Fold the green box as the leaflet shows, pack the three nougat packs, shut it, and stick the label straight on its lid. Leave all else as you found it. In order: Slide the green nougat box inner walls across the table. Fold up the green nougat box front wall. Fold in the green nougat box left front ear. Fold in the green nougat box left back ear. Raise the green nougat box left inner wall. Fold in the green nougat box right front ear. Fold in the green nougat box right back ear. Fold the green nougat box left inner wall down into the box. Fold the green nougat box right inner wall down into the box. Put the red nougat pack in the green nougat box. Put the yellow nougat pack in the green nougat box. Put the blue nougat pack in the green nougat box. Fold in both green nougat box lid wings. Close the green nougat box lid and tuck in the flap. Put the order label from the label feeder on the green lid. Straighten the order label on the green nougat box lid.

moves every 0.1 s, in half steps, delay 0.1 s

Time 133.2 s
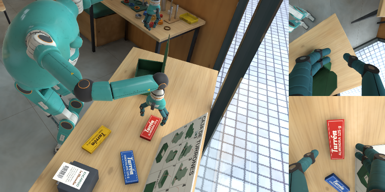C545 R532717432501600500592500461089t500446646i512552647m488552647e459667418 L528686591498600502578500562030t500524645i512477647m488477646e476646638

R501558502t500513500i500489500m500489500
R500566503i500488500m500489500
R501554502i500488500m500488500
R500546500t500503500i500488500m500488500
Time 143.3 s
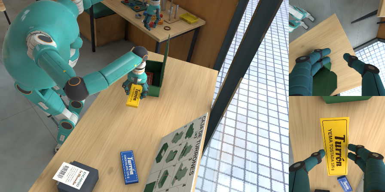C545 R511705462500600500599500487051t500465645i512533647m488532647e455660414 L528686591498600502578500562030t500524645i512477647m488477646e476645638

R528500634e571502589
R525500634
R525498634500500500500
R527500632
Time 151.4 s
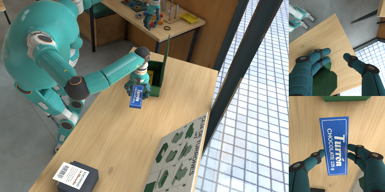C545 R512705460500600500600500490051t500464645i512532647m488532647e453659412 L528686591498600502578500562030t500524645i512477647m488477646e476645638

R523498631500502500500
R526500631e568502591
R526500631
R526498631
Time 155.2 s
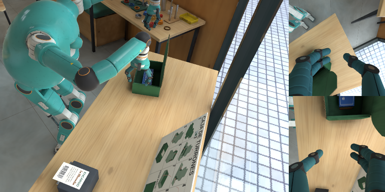C545 R512696472500600500600500490065t500458645i512540647m488540647e460654420 L528686591498600502579500562030t500524645i512477647m488477646e476645638

R511488488500434500500t500512500i500488500m500488500 L512502490500520500500
R513490487500434500500t500503499i500497499m500497499 L513502487500520500500
R512490490500432500500t500512497i500491498m500490498 L514502489500518500500
R511488488500432500500t500503500i500498500m500498500 L514502489500518500500
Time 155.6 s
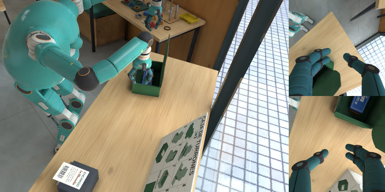C545 R514694470500600500594500534040t500471645i512528647m488528647e461654420 L530686589497600502586501551030t500524645i512477647m488477646e478646635

R511488488500432500500t500510498i500492499m500491499 L514502489500520500500
R513490487500432500500t500499502i500499501m500499501e497486500 L516502487500520500500
R511490488500432500500t500506499i500494499m500494499e498476501 L514502486500518500500
R511488488500432500500t500497502i500501501m500502501e500478503 L514502486500518500500
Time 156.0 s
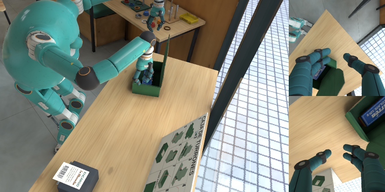C545 R516692467500600501566500575026t500479644i512522646m488521646e461653421 L533686586497600502593502538030t500524645i512477647m488477646e480646631

R511488488500434500500e498488501 L516502487500520500500
R513486487502432499500t500496501 L517500486500520500500
R513490487500432500500m500501500 L519504482500516500500
R513490487500432500500 L522500480500514500500
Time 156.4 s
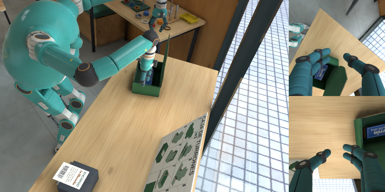C545 R519689465500600501521499598029t500477646i512522647m488523647e461650421 L537687583497600502597503524030t500524645i512477647m488477646e483647627

R511490488500432500500 L522500480500514500500
R511490488500432500500e501482504 L522500480502512499500
R515488493500432500500e501476507 L522502477500512497500
R520488497500434500500e510486515 L522500477499512498500
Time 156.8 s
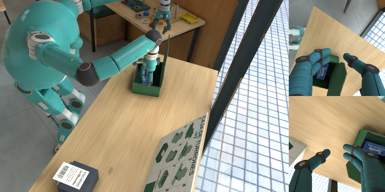C545 R522687462499600501471499596030t500476646i512523647m488523647e462649422 L542687579497600503599503514030t500524645i512477647m488477646e486647620

R531492506500432500500 L524498478500512500500
R543498515500432500500 L524502478500510500500
R553500524502432499500 L522502477500508500500
R559500532502432499500 L522500480500506500500
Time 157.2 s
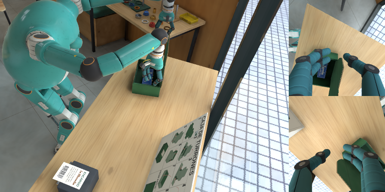C545 R528685463499600501428499570030t500476646i512523647m488523647e466647428 L547687574497600502600503506030t500524645i512477647m488477646e488646612

R562500535499432498500 L522500480500508500500
R559500532499436498500 L522500480500508500500
R536500520499460498500 L514500486
R513498507
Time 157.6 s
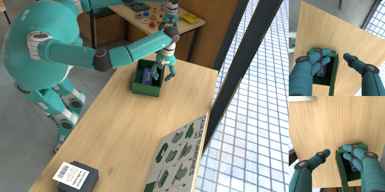C545 R541685470499600501404499528030t500476646i512523647m488523647e474647443 L551687569496600502600504500030t500524645i512477647m488477646e490646603

hold
hold
R500510513t500504500i500495500m500496500 L499510486t500496500i500504500m500504500
R501520527t500505500m500495500 L497518471500502497500t500495500i500505500m500505500
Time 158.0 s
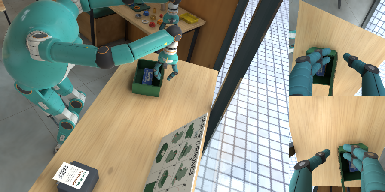C545 R542685471499600500402499522030t500476646i512523647m488523647e475646446 L552687569497600502600504500030t500524645i512477647m488477646e490646602

R501524533502502499500t500505500i500495500m500495500 L497522464500504497500t500495500i500505500
R501522533t500505500i500494500m500495500 L495522465500504500500t500495500i500505500m500505500
R501520533t500505500i500495500m500495500e503504510 L495522465500504500500t500495500i500505500m500505500
R501520530500502500500t500505500i500494500m500495500 L498520468t500495500i500505500m500505500
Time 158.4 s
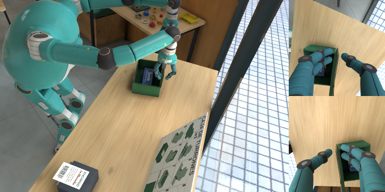C545 R543689477500600501403500523019t500481646i512517647m488518647e476649447 L551691562497600502600503497019t500518645i512483647m488482646e491648599

R501512520t500505500i500494500m500495500 L498512481t500495500i500505500m500505500
Rt500505500i500494500m500495500 Lt500495500i500505500m500505500
Rt500505500i500494500m500495500 L500500500t500495500i500505500m500505500
Rt500505500i500494500m500495500 Lt500495500i500506500m500505500
